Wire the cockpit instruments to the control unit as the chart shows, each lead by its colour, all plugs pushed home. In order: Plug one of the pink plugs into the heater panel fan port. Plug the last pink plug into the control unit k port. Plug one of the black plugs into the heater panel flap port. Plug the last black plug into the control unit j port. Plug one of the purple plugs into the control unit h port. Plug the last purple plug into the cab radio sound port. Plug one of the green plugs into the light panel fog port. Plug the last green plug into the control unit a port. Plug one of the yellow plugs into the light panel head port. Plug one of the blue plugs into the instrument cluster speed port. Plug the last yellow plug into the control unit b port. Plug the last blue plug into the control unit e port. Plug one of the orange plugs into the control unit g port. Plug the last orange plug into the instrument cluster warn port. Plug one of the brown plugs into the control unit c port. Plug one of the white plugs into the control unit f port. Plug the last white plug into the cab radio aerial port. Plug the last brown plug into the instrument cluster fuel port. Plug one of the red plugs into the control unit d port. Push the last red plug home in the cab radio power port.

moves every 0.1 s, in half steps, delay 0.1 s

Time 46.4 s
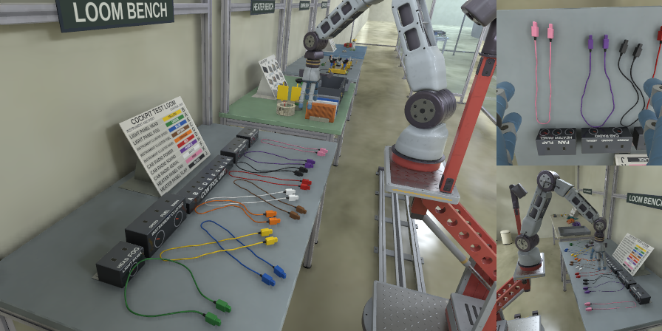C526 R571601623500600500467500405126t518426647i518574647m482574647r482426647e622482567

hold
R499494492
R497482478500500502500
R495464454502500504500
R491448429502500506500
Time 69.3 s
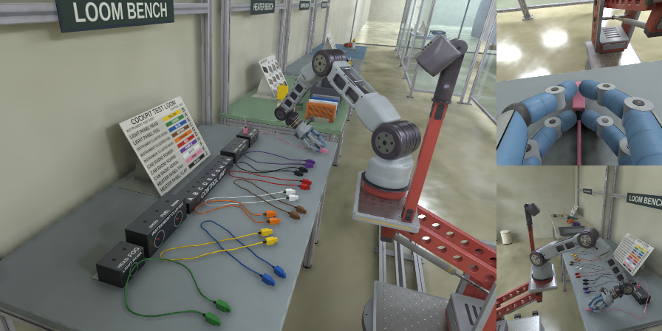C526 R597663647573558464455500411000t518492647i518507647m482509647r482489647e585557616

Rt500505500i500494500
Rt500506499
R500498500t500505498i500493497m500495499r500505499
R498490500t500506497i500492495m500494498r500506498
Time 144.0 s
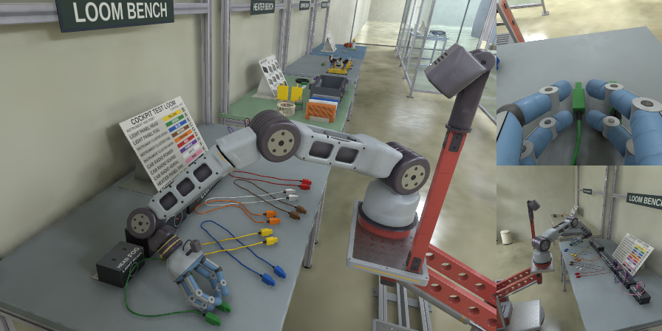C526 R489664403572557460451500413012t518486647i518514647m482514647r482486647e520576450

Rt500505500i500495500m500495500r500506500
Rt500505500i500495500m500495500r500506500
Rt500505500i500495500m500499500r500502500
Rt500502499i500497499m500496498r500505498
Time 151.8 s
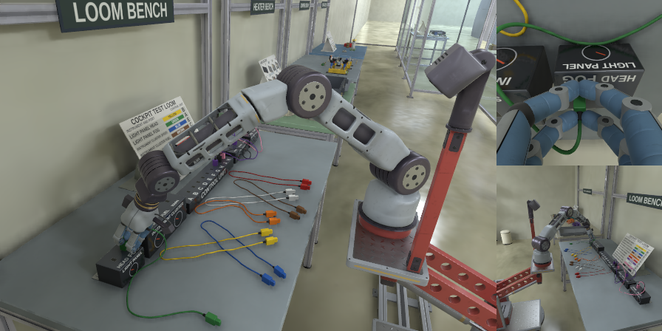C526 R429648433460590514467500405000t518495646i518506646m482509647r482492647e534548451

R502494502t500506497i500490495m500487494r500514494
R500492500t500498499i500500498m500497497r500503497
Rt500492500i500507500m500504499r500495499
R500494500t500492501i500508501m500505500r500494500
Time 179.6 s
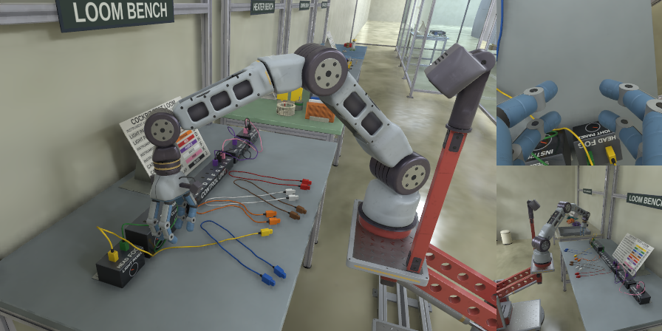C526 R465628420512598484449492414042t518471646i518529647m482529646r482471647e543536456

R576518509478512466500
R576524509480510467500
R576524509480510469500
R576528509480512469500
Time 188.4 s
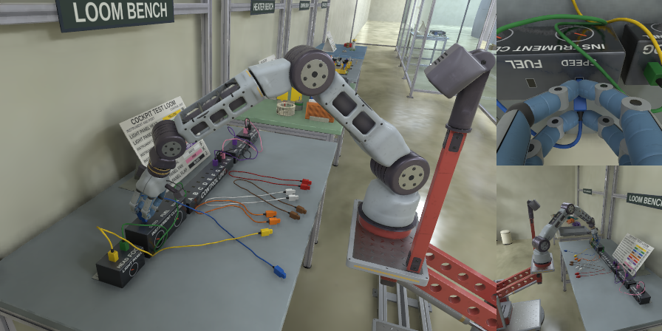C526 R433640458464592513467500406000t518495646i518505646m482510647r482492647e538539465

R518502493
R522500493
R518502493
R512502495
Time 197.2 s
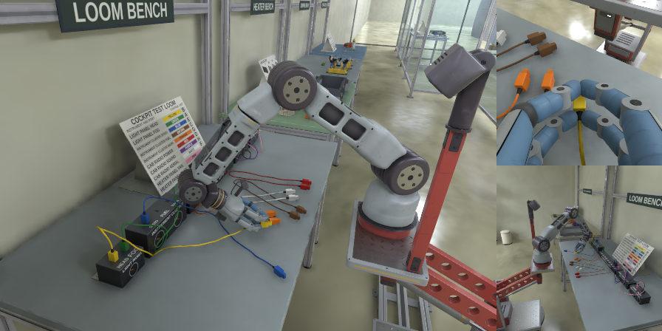C526 R516655474579557523529500404000t518496647i518507647m482509647r482491647e530549467

R476444522501510522500
R464436534500512530500
R455434543502514536500
R451448545501514538500
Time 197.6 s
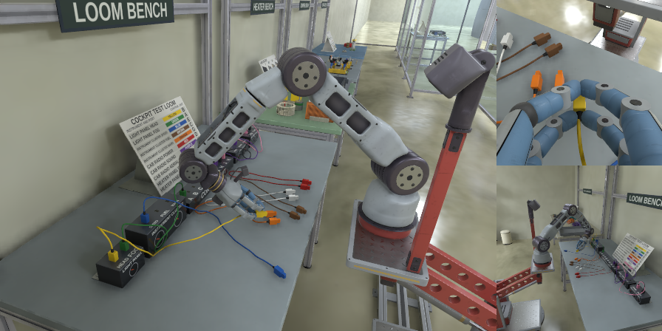C526 R512646478571568518522504402000t518496647i518507647m482509647r482491647e537539472

R449460549501516538500
R448468551501516538500
R449474549501516538500
R451478549501514538500
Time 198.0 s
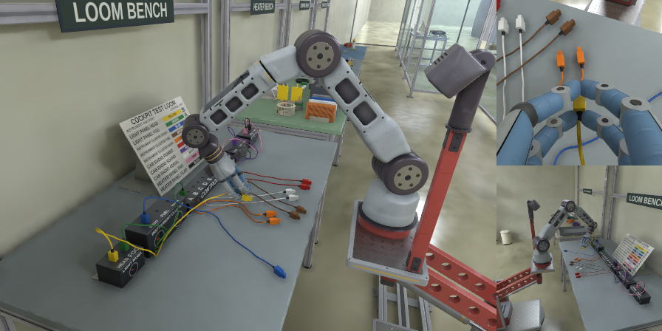C526 R500637487552585513509509401000t518496647i518507647m482509647r482491647e546530479

R451482549501514538500
R449484547501514538500
R449488545499516538500
R447490547499516538500
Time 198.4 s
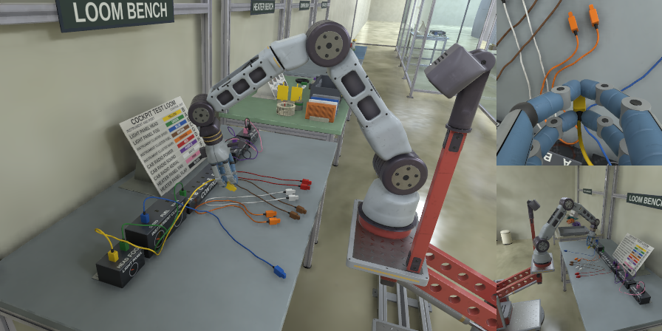C526 R489633497528595509496511401000t518496647i518507647m482509647r482491647e552524485

R445492546501516538500
R441494544501514538500
R437500544501514538500
R433506542501516538500
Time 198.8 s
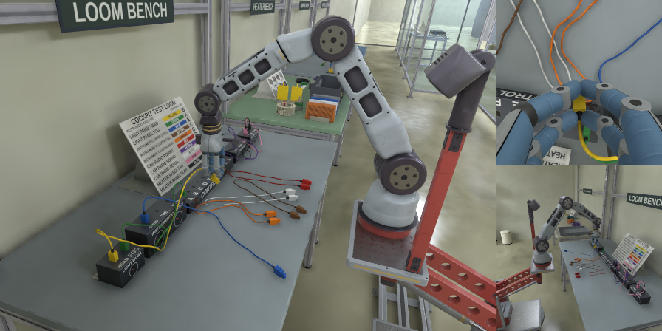C526 R477632507503600507482508402000t518496647i518507647m482509647r482491647e556522489

R431516539502516536500
R431524537502514534500
R438530530502510528500
R450532523501506520500
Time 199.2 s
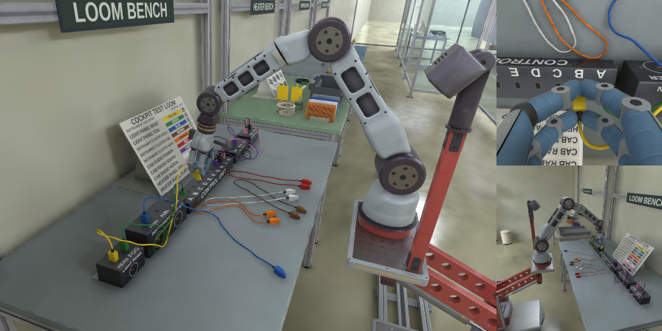C526 R462635515479597509470503405000t518496647i518507647m482509647r482491647e554524493

R465528514
R479520509
hold
R498504500
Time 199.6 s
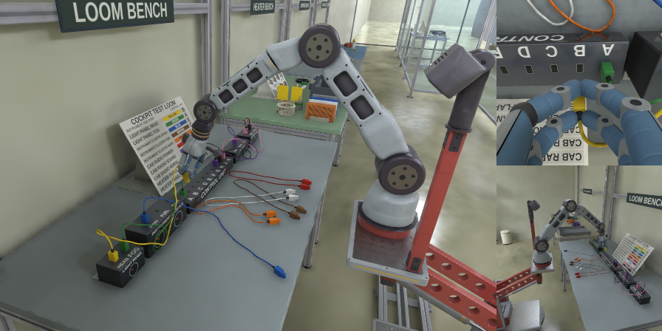C526 R454640519471595510467500405000t518496647i518507647m482509647r482491647e549528495

hold
hold
R500500500
R500502500500500502500
R506518496502500506500
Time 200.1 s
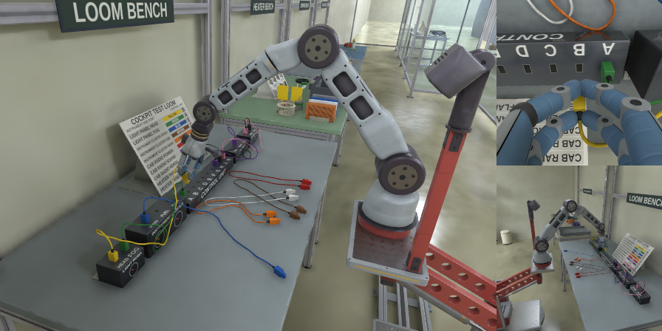C526 R454640519471595510467500405000t518496647i518507647m482509647r482491647e549528495

R514532495503502508500
R514536495502502506500
R510530497
R504520498
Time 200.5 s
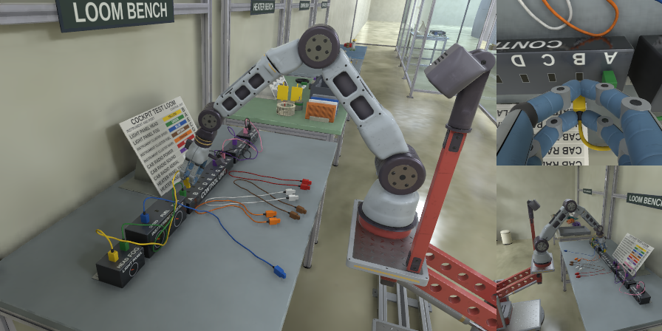C526 R456645518467594512467500406000t518496647i518507647m482509647r482491647e549528494

R498512500
R492506501
R490506503
R490504503
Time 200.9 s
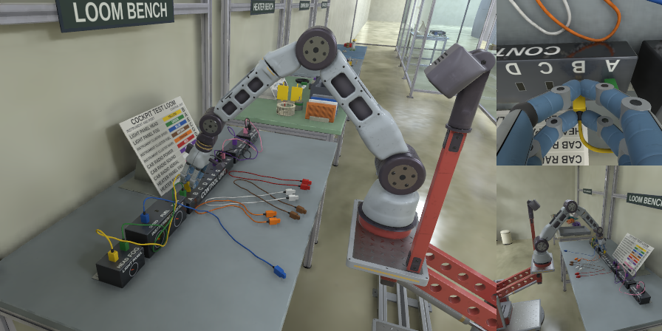C526 R456649518467594512467500406000t518496647i518507647m482509647r482491647e548529495

R490506503
R494508502
R502508500
R512504497
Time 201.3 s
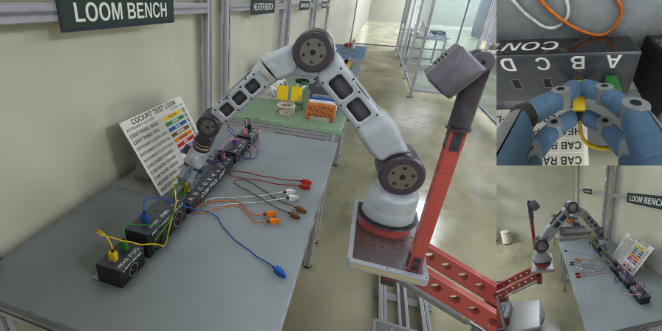C526 R454650519467594512467500406000t518496647i518507647m482509647r482491647e546531495

R518502495
R520502493
R520504493
R514504495
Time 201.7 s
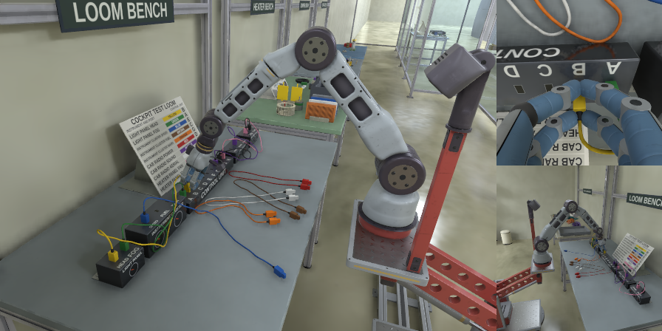C526 R456650518466593512467500406000t518496647i518507647m482509647r482491647e548529495

hold
hold
R502510500
R502516500
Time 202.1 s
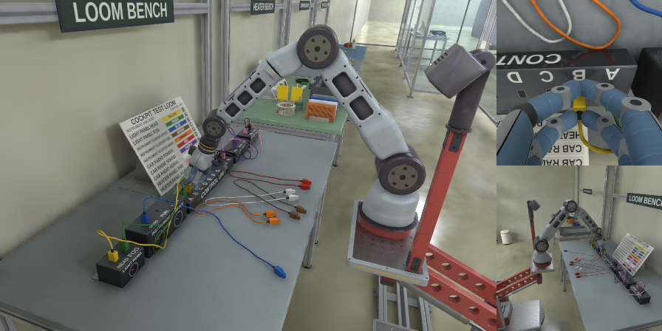C526 R458650517466593512467500406000t518496647i518507647m482509647r482491647e549528494

R502520498
R504524498
R504526498
R504522500
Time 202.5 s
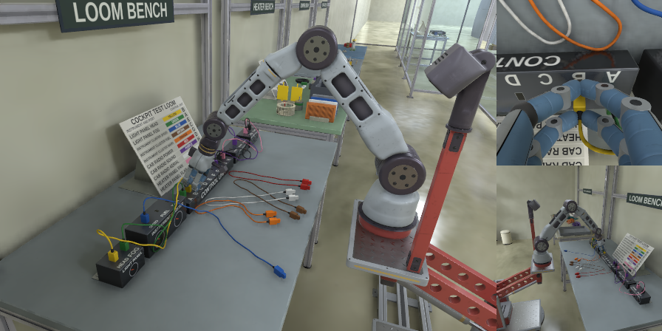C526 R458651517465593512467500406000t518496647i518507647m482509647r482492647e548529495

hold
R502522498
R502522498
hold
R502520500
R502510500
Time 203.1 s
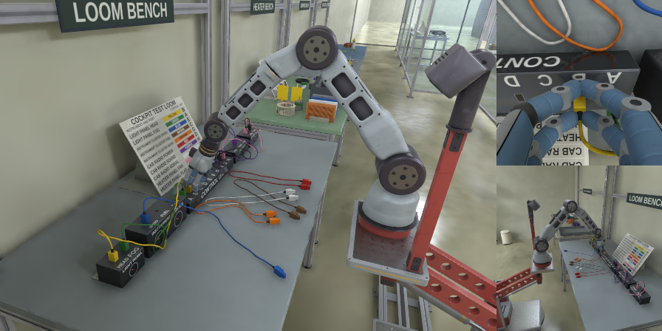C526 R458651517465593512467500406000t518496647i518507647m482509646r482492646e548529494

R502498500t500512494r500518492
R500494500t500507495i500487493m500487494r500512494
R500494500t500497498i500498497m500497498r500502498
R500494500t500491500i500507500m500504500r500495500
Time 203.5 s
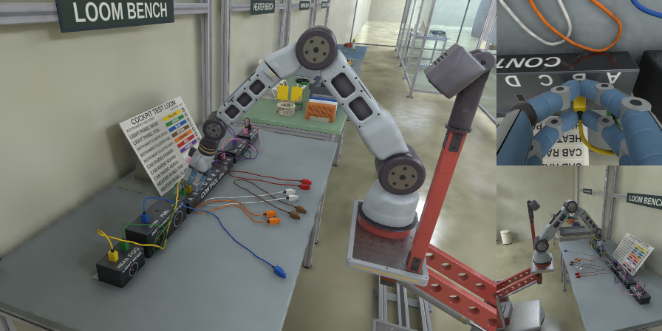C526 R458651517466593512467500406000t518495646i518506647m482509647r482492647e548529495

R500494500t500492500i500508500m500505500r500494500
Rt500494501m500505500r500494500
Rm500502500r500497500
hold
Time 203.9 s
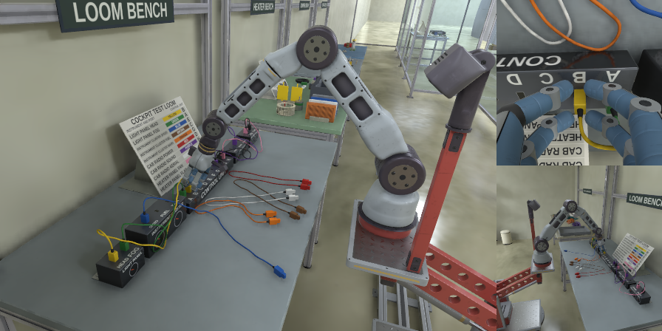C526 R458650517467594512467500406011t518486647i518513646m482514647r482486646e548529495

hold
R508486497r500501500
R518470493
R535446482497502492500
R550432471491504483500t500498500i500502500m500502500r500498500
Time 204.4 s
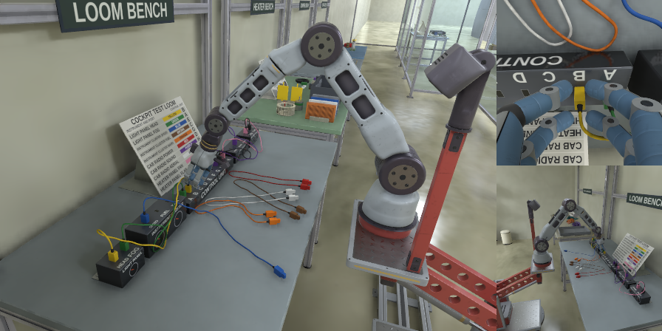C526 R461646516467594512467500406012t518486647i518514646m482514647r482486646e551526494

R559426456486506475500t500495500i500505500m500505500r500494500
R564438446482508471500t500492500i500508500m500508500r500491500
R565454434480508467500t500490500i500511500m500510500r500489500
R565470428480508467500t500490500i500511500m500511500r500490500
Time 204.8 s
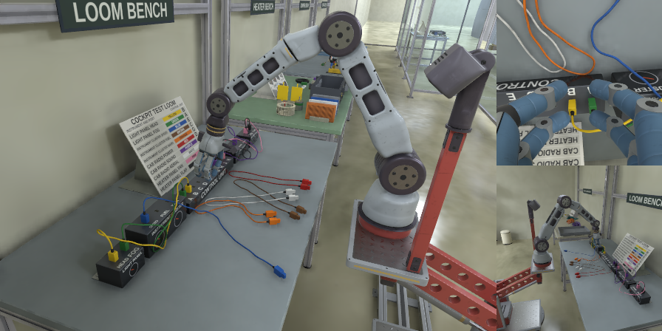C526 R473633507484599503462497408024t518480647i518520646m482520647r482480646e560519490

R561486424480508465500
R559496426480510465500
R557504426480510465500
R555510428480510465500
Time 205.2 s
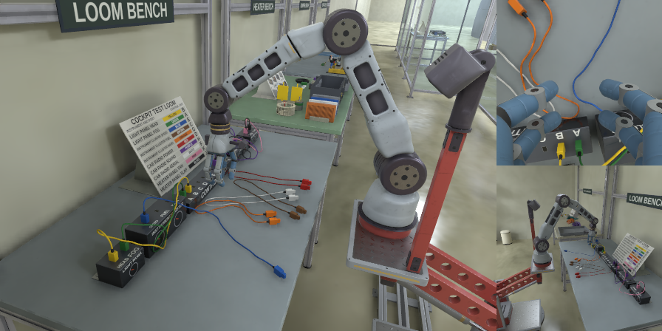C526 R487630491507599490455494411041t518471647i518529646m482529647r482472646e562518487

R553516427480508465500
R553518427480508467500
R553520427480510467500
R553524427478510464500
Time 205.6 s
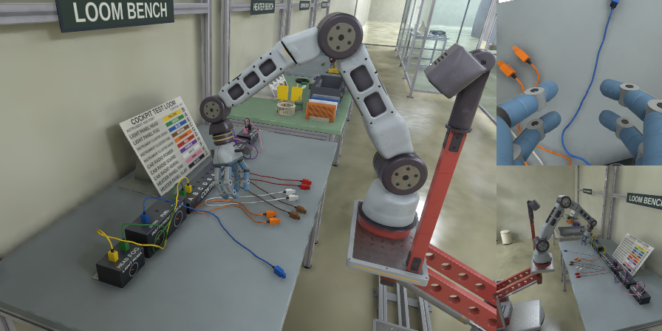C526 R498633476528593476448494415042t518471647i518529646m482529647r482471646e559520484

R553528425478510464500
R555528424480508467500
R555530422480508467500
R556534420480510467500
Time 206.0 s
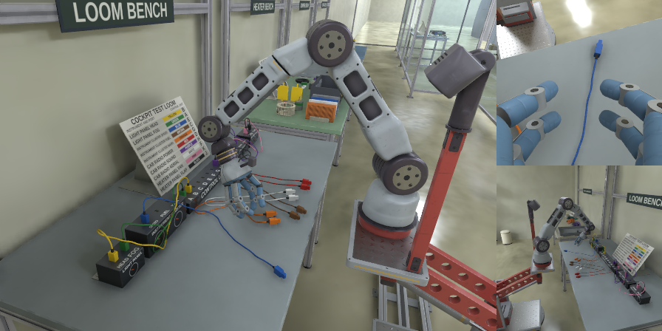C526 R510638459547579462441496419042t518471647i518529646m482529647r482471646e552524482

R554538419482510469500
R549542421484508471500
R539542430486506477500
R528538446489504485500
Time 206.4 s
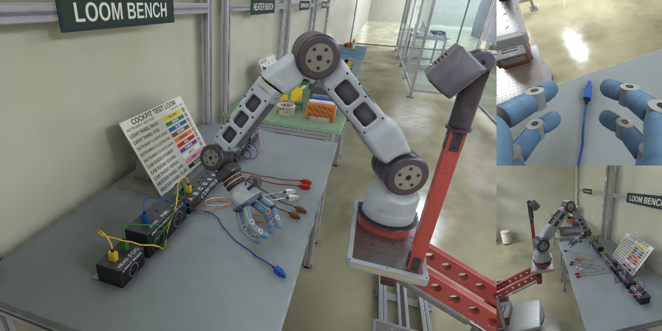C526 R521645443560562450436500423042t518471647i518529646m482529647r482471646e544531477

R516528465494502494500
R507520478498502498500
R503510490
hold
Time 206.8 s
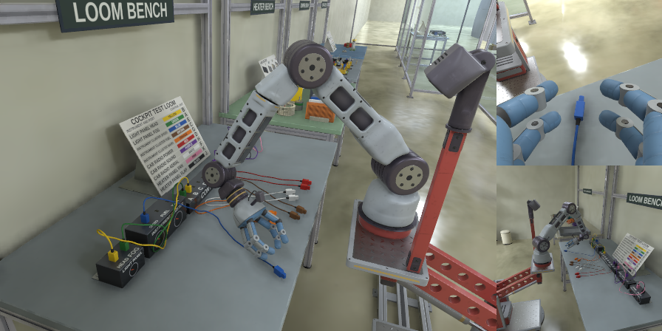C526 R524650435562557447435500424042t518471647i518529646m482529647r482471646e539536473

R500500500
hold
R500502500t500502500i500499500m500498500r500501500
R502516502500508500500t500506500i500495500m500495500r500505500
R504532502500516500500t500509500i500492500m500492500r500508500
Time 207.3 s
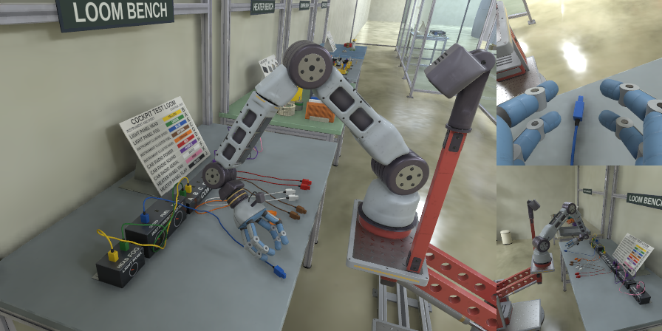C526 R524651435562558446434500424040t518472647i518529646m482528647r482472646e539537473

R508548503500522500500i500489500m500490500r500511500
R508556501500522500500t500506500i500495500m500495500r500505500
R508548499500516500500t500505500i500495500m500495500r500505500
R506532496t500502499m500497499r500502499
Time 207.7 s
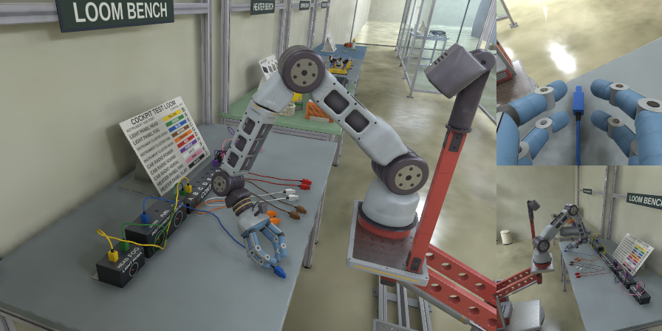C526 R525661435553557438424500435022t518482647i518520646m482520647r482481646e536540476

R504514494t500505498i500492498m500491498r500509498
R504506494t500503500i500498500m500498500r500502500
Rt500503501i500496501m500497501r500503501
Rt500503501i500497501m500498501r500502501
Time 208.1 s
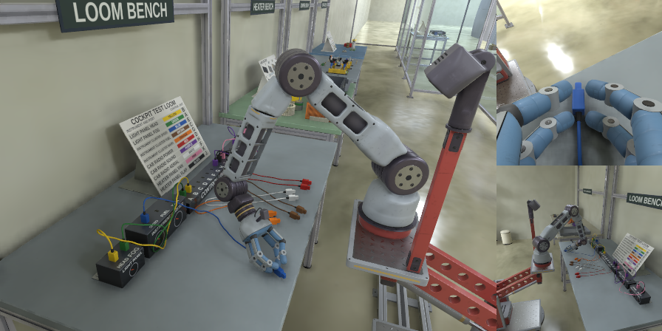C526 R526664434553557437423500436012t518486646i518515646m482514646r482487645e534542475

Rt500504500i500496500m500497501r500503501
Rt500505500i500494500m500496500r500504500
Rt500505500i500495500m500495500r500505500
Rt500505500i500495500m500495500r500505500
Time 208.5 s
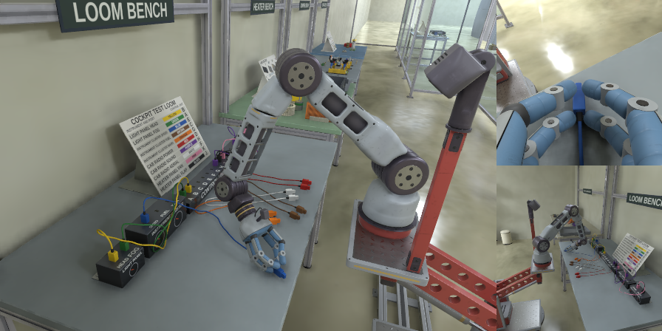C526 R526664434552557437423500436003t518491647i518510647m482512647r482489647e534542475

Rt500504500i500495500m500495500r500505500
R500502500t500502499i500496498m500496498r500504498
Rt500506497i500490495m500490495r500510495
R500500500t500512494i500483491m500482491r500518491
R500492502t500513494i500482491m500481491r500519491
R498480502r500518492
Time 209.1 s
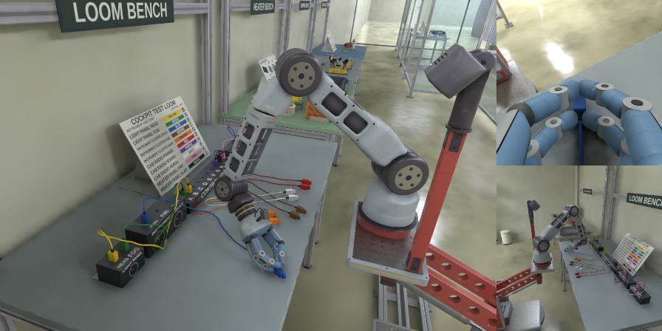C526 R526664434552557437423500436000t518495646i518506646m482509646r482492646e534542475

R496470504i500483492
R496464506
R498470506
R498478502
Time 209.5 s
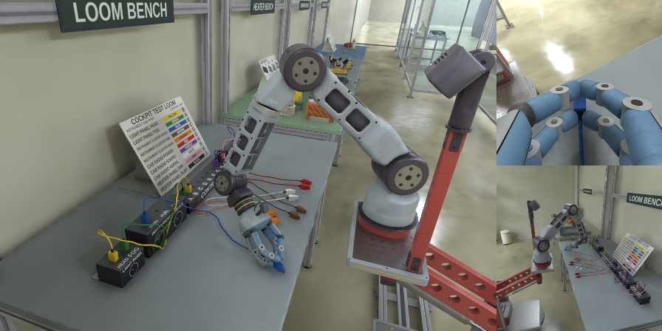C526 R526658435552558437423500436000t518496646i518506646m482509646r482492646e537538476

hold
R500496500
hold
hold
R495486508502498502500
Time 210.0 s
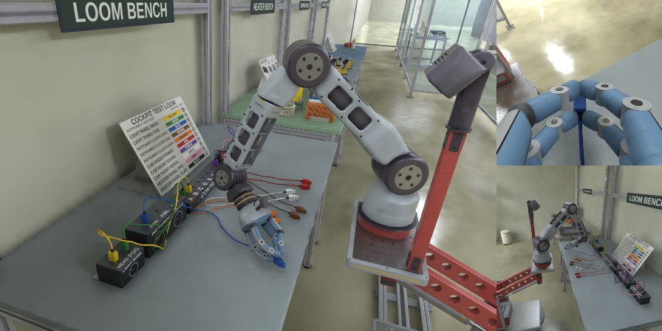C526 R526655435552557437423500436000t518496646i518506646m482509647r482492646e539536476

R493470520506496506500
R483448541509494513500
R476438561513492517500
R467440578515492521500
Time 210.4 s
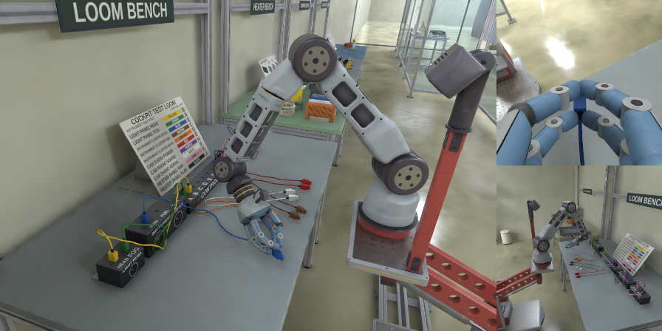C526 R523648441551563442425498433000t518496646i518506646m482509647r482492646e547529479

R462452588516490523500
R458464593518488525500
R456470595518488527500
R455478597520486527500
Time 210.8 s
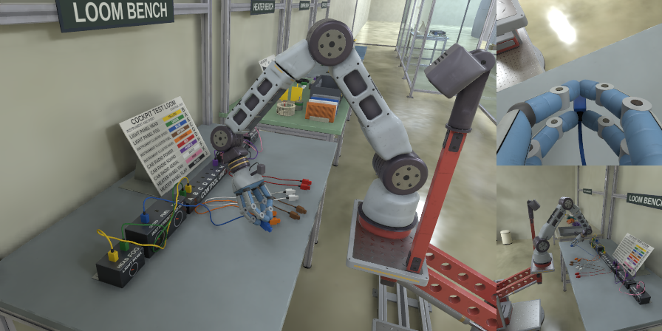C526 R516640458543576451430494429000t518496646i518506646m482509647r482492646e554523484

R455482597520486529500
R457486597522486530500
R457486597522488532500
R455488597522488532500
